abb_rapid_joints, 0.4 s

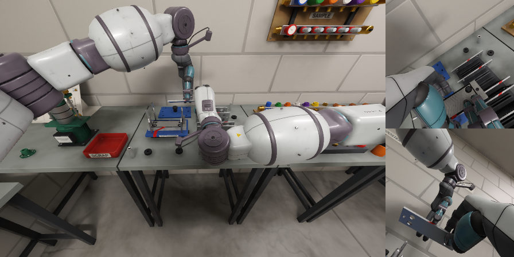R joints 128 41 -105 131 -23 -94 100, 761 -46 1002, 92 -1 -39, 39 0 92, 0, tips 21 46 152, 29 66 154, 5 67 154. L joints 133 24 -78 81 88 -100 56, 794 5 998, -50 -1 -86, -86 2 50, 74, tips 21 -11 153, 29 -106 155, 6 -105 155. Torso joints 268. Base. Head -1 37. Camera 268 -2 1230, 79 -2 -61, -2 -100 0
T_ROB_R: MoveAbsJ [127.7,40.8,-104.9,131.4,-22.8,-94.4,100.4], vmax, fine, tool0;
T_ROB_R: g_MoveTo 0.0;
T_ROB_R: Set_thumb [21.5,45.9,152.3];
T_ROB_R: Set_index [29.3,65.6,154.0];
T_ROB_R: Set_middle [5.5,66.6,153.8];
T_ROB_L: MoveAbsJ [132.8,23.9,-78.0,80.9,88.3,-100.4,56.0], vmax, fine, tool0;
T_ROB_L: g_MoveTo 74.1;
T_ROB_L: Set_thumb [21.2,-11.2,153.2];
T_ROB_L: Set_index [29.3,-106.3,154.8];
T_ROB_L: Set_middle [5.8,-105.0,154.7];
Set_torso [268.2];
Set_base [0.0,0.0,0.0];
Set_head [-1.4,37.4];

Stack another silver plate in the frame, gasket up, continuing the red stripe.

T_ROB_R: MoveAbsJ [127.6,40.7,-105.0,131.3,-23.3,-94.5,100.4], vmax, fine, tool0;
T_ROB_R: Set_thumb [22.7,56.8,149.0];
T_ROB_R: Set_index [29.6,58.5,151.2];
T_ROB_R: Set_middle [5.8,62.8,152.1];
T_ROB_L: MoveAbsJ [132.2,24.6,-77.9,82.3,87.8,-99.5,56.6], vmax, fine, tool0;
T_ROB_L: g_MoveTo 52.5;
T_ROB_L: Set_thumb [21.3,-20.3,153.3];
T_ROB_L: Set_index [30.0,-94.7,154.9];
T_ROB_L: Set_middle [5.8,-94.4,154.7];
Set_base [0.1,0.1,0.0];
Set_head [-1.5,37.4];
